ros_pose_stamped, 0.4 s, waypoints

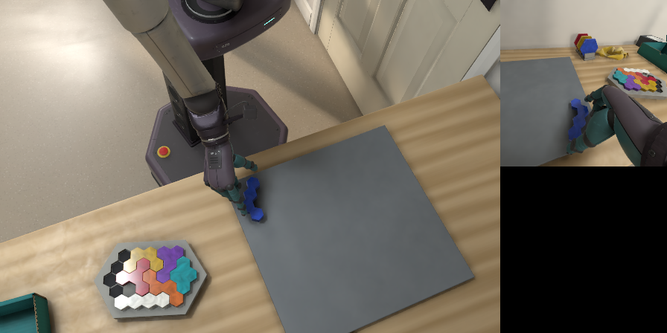R 420 -162 50, 39 34 -86, 66 -75 0, 65, tips 15 -9 124, 15 98 126, 6 43 74, -10 40 66, -21 39 60. Base. Camera 740 -391 1049, -33 24 -91, 59 81 0
pose: {position: {x: 0.4205, y: -0.1625, z: 0.0497}, orientation: {x: -0.901, y: -0.340, z: -0.252, w: 0.096}}
gripper: {position: 0.0651}
thumb: {thumb_x: 0.0147, thumb_y: -0.0093, thumb_z: 0.1237}
index: {index_x: 0.0150, index_y: 0.0982, index_z: 0.1260}
middle: {middle_x: 0.0059, middle_y: 0.0434, middle_z: 0.0743}
ring: {ring_x: -0.0097, ring_y: 0.0405, ring_z: 0.0658}
little: {little_x: -0.0215, little_y: 0.0388, little_z: 0.0595}
base: {forward: 0.0000, left: 0.0000, turn_left: 0.000}

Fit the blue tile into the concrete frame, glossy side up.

pose: {position: {x: 0.4223, y: -0.1609, z: 0.0291}, orientation: {x: -0.904, y: -0.332, z: -0.252, w: 0.093}}
thumb: {thumb_x: 0.0148, thumb_y: -0.0088, thumb_z: 0.1236}
index: {index_x: 0.0149, index_y: 0.1024, index_z: 0.1242}
middle: {middle_x: 0.0058, middle_y: 0.0436, middle_z: 0.0738}
ring: {ring_x: -0.0097, ring_y: 0.0406, ring_z: 0.0657}
little: {little_x: -0.0213, little_y: 0.0387, little_z: 0.0596}
base: {forward: -0.0002, left: -0.0001, turn_left: 0.000}
